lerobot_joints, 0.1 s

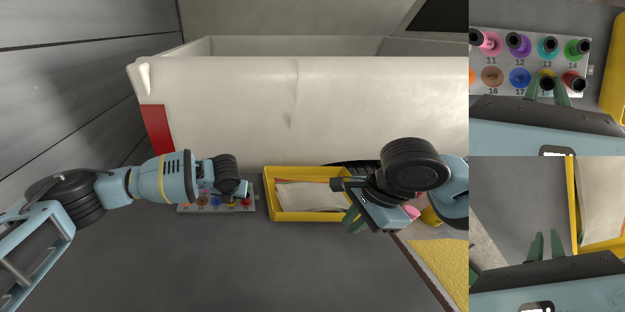R joints 95 66 -64 128 87 -100 -30, 393 -296 128, -1 0 -100, 100 0 -1, 15. L joints 103 16 -89 94 59 -81 71, 538 12 37, 31 -5 -95, -16 -99 0, 26. Torso joints 401. Base. Head 0 40. Camera 201 0 516, 77 0 -64, 0 -100 0
{"right_j1.pos": 95.3, "right_j2.pos": 65.9, "right_j3.pos": -64.2, "right_j4.pos": 128.5, "right_j5.pos": 87.2, "right_j6.pos": -99.9, "right_j7.pos": -29.7, "right_grip.pos": 14, "left_j1.pos": 103.1, "left_j2.pos": 16.3, "left_j3.pos": -89.3, "left_j4.pos": 94.4, "left_j5.pos": 58.8, "left_j6.pos": -81.4, "left_j7.pos": 70.6, "left_grip.pos": 23, "t1.pos": 401.4, "forward.pos": 0.0, "left.pos": 0.0, "turn_left.pos": 0.0, "pan.pos": -0.1, "tilt.pos": 40.0}

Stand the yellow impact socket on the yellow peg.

{"right_j1.pos": 95.3, "right_j2.pos": 65.9, "right_j3.pos": -64.2, "right_j4.pos": 128.5, "right_j5.pos": 87.2, "right_j6.pos": -99.9, "right_j7.pos": -29.7, "right_grip.pos": 14, "left_j1.pos": 103.0, "left_j2.pos": 16.3, "left_j3.pos": -89.4, "left_j4.pos": 94.4, "left_j5.pos": 58.7, "left_j6.pos": -81.3, "left_j7.pos": 70.6, "left_grip.pos": 32, "t1.pos": 401.3, "forward.pos": 0.0, "left.pos": 0.0, "turn_left.pos": 0.0, "pan.pos": -0.2, "tilt.pos": 40.0}
